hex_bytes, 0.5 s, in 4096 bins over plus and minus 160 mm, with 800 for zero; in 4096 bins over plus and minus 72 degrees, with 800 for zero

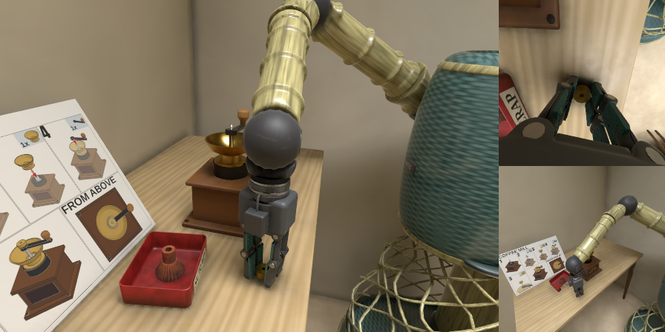R 37 367 422, 0 100 -1, 87 0 -49, 26. Camera 388, 1 39 92, 100 -3 0

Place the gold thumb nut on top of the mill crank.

8037F36F57FD8057E4D9E
